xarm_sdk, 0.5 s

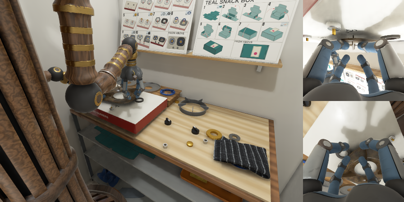R 438 -257 967, 1 1 -100, 38 92 1, 45, tips 0 -30 178, 36 1 178, 1 35 178, -29 1 178. L 487 -52 953, 39 -76 -53, 46 66 -60, 39, tips 0 29 178, 29 0 178, 0 -29 178, -29 0 178. Base. Camera -374 -473 1362, 88 11 -47, 12 -99 -1
right.set_servo_cartesian([437.8, -256.9, 966.6, 179.4, 0.2, 157.5])
right.set_gripper_position(195)
right.move_thumb(0.0, -29.7, 178.3)
right.move_index(35.8, 0.7, 178.0)
right.move_middle(1.0, 34.7, 177.8)
right.move_ring(-28.5, 1.4, 178.4)
left.set_servo_cartesian([487.5, -51.9, 952.9, -131.2, 37.0, 179.6])
left.set_gripper_position(168)
left.move_thumb(0.0, 28.9, 178.3)
left.move_index(28.9, -0.4, 178.2)
left.move_middle(0.0, -29.4, 178.4)
left.move_ring(-29.5, 0.0, 178.5)
base.move(0.0, 0.0, 0.0)

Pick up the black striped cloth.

right.set_servo_cartesian([381.2, -368.5, 952.6, 179.9, 0.0, 149.5])
right.set_gripper_position(456)
right.move_thumb(0.0, -59.0, 178.9)
right.move_index(66.2, 0.2, 178.9)
right.move_middle(0.1, 64.9, 178.8)
right.move_ring(-59.6, -0.4, 179.0)
left.set_servo_cartesian([491.1, -58.0, 941.2, -131.4, 36.6, 179.5])
left.set_gripper_position(131)
left.move_thumb(0.0, 24.7, 178.2)
left.move_index(24.3, -0.4, 178.9)
left.move_middle(0.0, -25.4, 178.4)
left.move_ring(-25.5, 0.0, 178.5)
base.move(0.1, 0.0, 0.0)
